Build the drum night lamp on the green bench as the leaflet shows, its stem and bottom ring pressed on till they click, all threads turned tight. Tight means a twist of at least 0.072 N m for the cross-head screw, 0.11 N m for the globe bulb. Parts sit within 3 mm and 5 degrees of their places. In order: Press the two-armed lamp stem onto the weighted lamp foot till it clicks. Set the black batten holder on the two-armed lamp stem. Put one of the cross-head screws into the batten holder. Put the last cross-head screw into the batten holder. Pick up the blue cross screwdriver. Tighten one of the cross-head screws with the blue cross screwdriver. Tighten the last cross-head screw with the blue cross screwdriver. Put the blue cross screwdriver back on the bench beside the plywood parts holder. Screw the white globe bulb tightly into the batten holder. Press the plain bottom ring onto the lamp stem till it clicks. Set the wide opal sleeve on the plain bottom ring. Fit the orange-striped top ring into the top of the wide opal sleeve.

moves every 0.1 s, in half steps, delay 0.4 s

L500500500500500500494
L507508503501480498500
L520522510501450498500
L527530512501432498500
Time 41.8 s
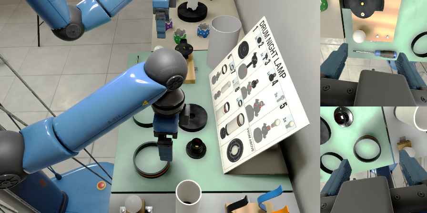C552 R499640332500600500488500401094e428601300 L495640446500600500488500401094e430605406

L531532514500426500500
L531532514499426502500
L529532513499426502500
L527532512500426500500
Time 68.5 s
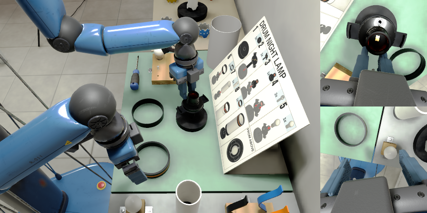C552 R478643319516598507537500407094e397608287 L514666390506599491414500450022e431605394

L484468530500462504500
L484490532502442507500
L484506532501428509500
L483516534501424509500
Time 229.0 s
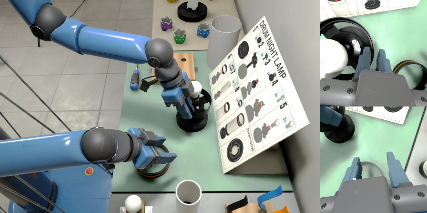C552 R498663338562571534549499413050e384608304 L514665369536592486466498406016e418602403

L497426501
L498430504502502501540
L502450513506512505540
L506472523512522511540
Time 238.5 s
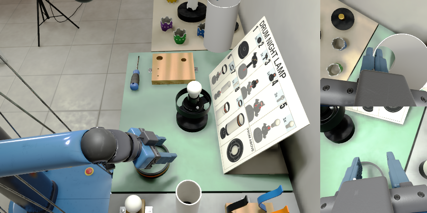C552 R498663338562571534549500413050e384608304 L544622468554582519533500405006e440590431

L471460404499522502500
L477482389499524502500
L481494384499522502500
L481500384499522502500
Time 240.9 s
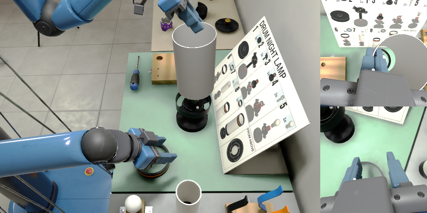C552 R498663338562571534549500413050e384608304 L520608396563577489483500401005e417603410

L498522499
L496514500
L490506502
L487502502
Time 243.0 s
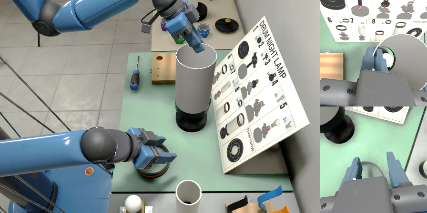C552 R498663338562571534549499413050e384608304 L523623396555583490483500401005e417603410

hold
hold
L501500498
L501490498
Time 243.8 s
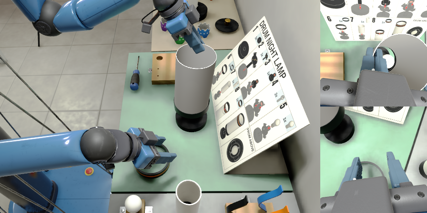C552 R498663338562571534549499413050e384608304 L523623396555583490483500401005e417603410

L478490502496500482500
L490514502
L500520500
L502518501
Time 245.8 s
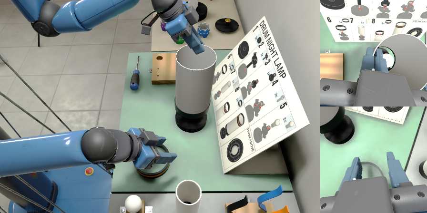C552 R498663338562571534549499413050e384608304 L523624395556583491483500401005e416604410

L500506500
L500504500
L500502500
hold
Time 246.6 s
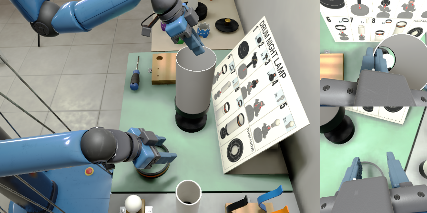C552 R498663338562571534549499413050e384608304 L523625395556583491483500401005e416604410

hold
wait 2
R503496499 L497496501
R518470500 L487478502
R538442501 L475462505
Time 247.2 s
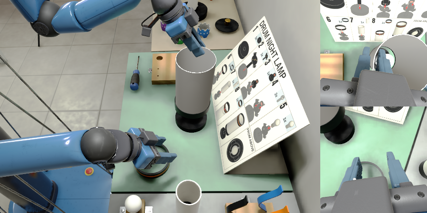C552 R498663338562571534549499413050e384608304 L523625395556583491483500401021e416604410

R552424500 L469454504
R555418499 L464456504
R546430502 L444464496500504500500
R533450501 L422478484500508500500
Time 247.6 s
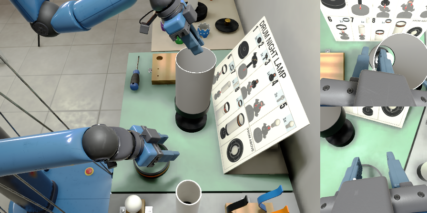C552 R501659338562571534549500413050e385608305 L521622396556583491483500401020e415604410

R518472500 L409502471499512502500
L407526458501516503500
L421548443502518501500
L439564435500518500500
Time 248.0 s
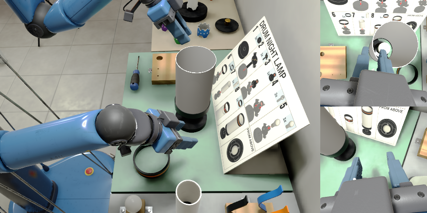C552 R512643338562571534549499413050e395608306 L510613396556582489481500402020e411605410

R500500500 L455574430499518502500
L468578427499518502500
L471580426497518501500
L468578427498518499500
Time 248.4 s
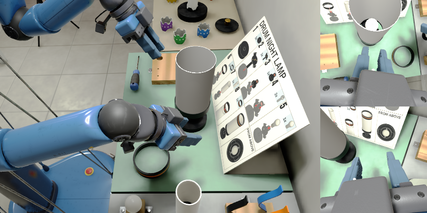C552 R513641338562571534549499413050e398607307 L492621385553583484469501405020e393608412

L466578426500518500500
L469576425498516499500
L469576425498516499500
L469578425498518499500
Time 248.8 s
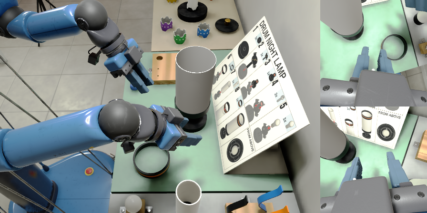C552 R513641338562571534549499413050e398607307 L484638369550583476457500410020e384608415

L471578426498518499500
L472572432498516499500
L477556445498512499500
L484536462498508499500
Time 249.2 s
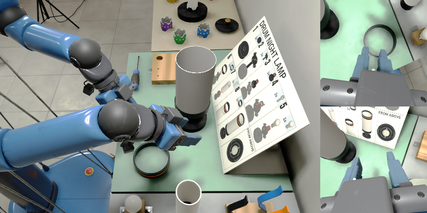C552 R513641338562571534549499413050e398607307 L476655353547583470446501416020e383607417

L494516481
L498504495
hold
hold
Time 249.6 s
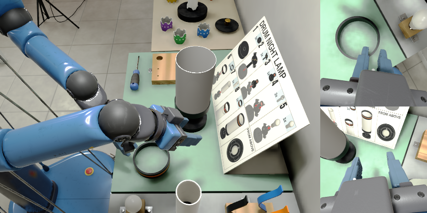C552 R513641338562571534549499413050e398607307 L470670339544582464437500422020e387608415

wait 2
L510522489
L520544479
L522548475
L520542479
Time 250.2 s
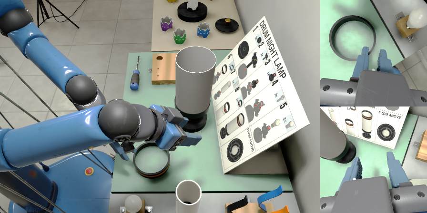C552 R513641338562571534549499413050e398607307 L470671338544582464436500423020e388608414

L520536483
L515530488500502500480
L508518493
hold
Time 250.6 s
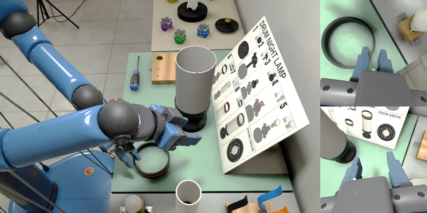C552 R513641338562571534549499413050e398607307 L473679334544582464436500423020e393608410

L500500500
hold
hold
hold
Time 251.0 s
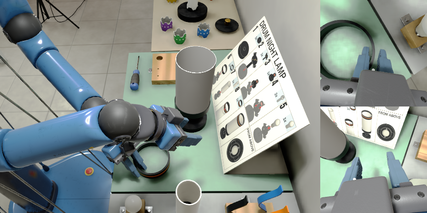C552 R513641338562571534549499413050e398607307 L477685331544582463436500423012e398607405

hold
L500480500
L499458502
L499436511500498500500
L501418521500496500500
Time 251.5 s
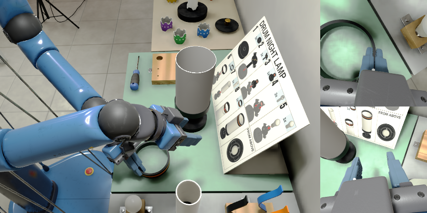C552 R513641338562571534549499413050e398607307 L477685331544582463436500423006e398607404

L500406534499494497500
L500398547499492497500
L502394553499492497500
L502394553497492496500
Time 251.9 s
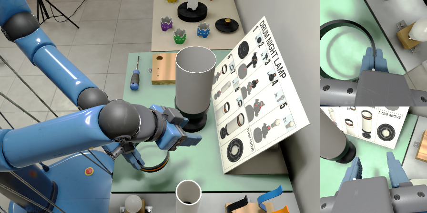C552 R513641338562571534549500413050e398607307 L477674333544582464436500423006e395607407

L502394553498492495500
L501394555500492496500
L501396555499490497500
L504396554499490497500
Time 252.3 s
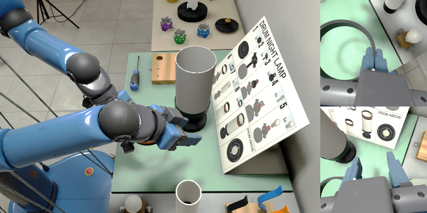C552 R513641338562571534549500413050e398607307 L477652343548581465441500420006e388608414

L511396553499492497500
L522400552498490495500
L557422547497486494500
L591448538497482492500
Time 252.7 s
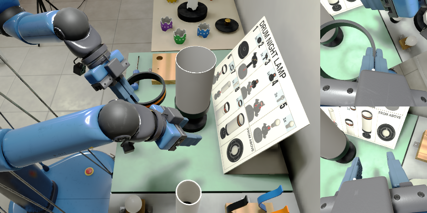C552 R513641338562571534549500413050e398607307 L477628355552579467446501416006e384608417

L613474530497480492500
L617492522496482491500
L600496516496486491500
L572498513497490494500
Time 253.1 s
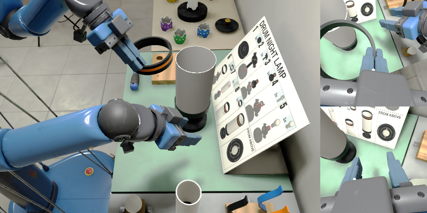C552 R513641338562571534549499413050e398607307 L486609366558576470454500411006e389608413

L538498509497494496500
hold
L500498500501498498500
hold
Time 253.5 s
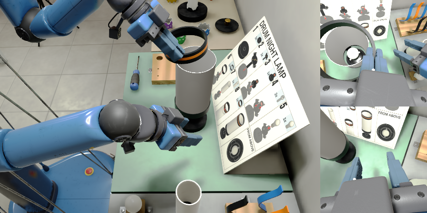C552 R513641338562571534549500413050e398607307 L508607370565572475464500407006e404606408

hold
hold
hold
L498508499495502502500
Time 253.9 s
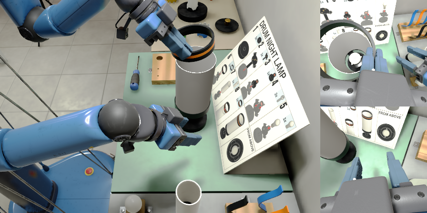C552 R513641338562571534549499413050e398607307 L511607371566571476467500406006e407606407

L496516498489502503500
L496522498492502503500
L498522499
L500520500
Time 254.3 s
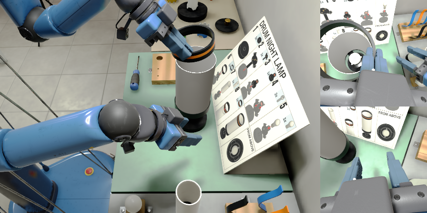C552 R513641338562571534549500413050e398607307 L512608371566571475466498406006e407606407

L503514499
L509508496
L514502494
L513502496502500505500
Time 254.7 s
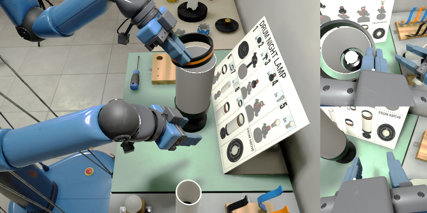C552 R513641338562571534549499413050e398607307 L511612370565571472465494406006e405606408

L511506497503500511500
L508506497504500513500
L504508497505500516500
L500508500506500514500
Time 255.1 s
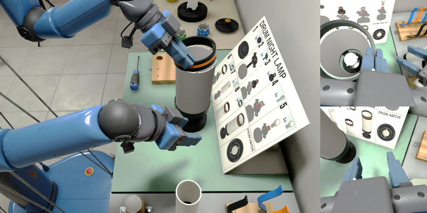C552 R513641338562571534549499413050e398607307 L513614369564571472465494406006e406606408

L497510501505500512500
L497506501503500508500
hold
hold
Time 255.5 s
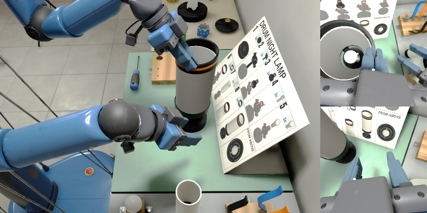C552 R513641338562571534549499413050e398607307 L515616369555580475466494406006e414604405

L500504500
L498508499
L498508499
L498508499
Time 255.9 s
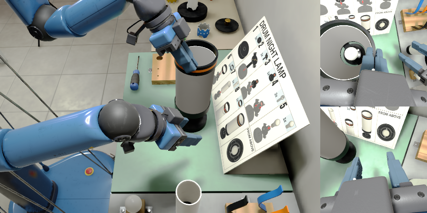C552 R513641338562571534549499413050e398607307 L515617369552582476466494406006e415604405

hold
hold
hold
L499500502500500500512
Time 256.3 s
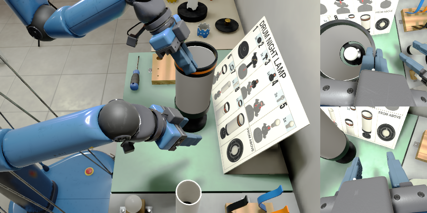C552 R513641338562571534549499413050e398607307 L515619369552582476466494406006e415604405

hold
hold
hold
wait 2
L497488501
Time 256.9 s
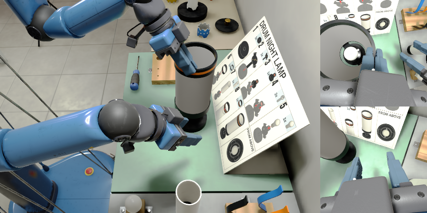C552 R513641338562571534549499413050e398607307 L514619369552582476466494406007e414604405

L492468503
L489456503
L488454505
L478456509500500500540
